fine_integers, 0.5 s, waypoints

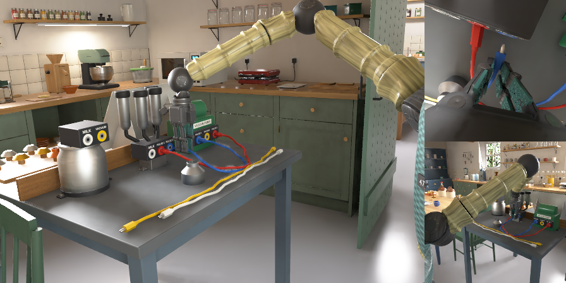R 753 -552 79, 1 1 -100, -58 -82 -1, 16. Camera 626 769 433, 2 -97 -25, -100 -1 -4
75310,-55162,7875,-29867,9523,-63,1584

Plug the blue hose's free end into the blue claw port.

76568,-56048,7910,-29862,9511,-75,0
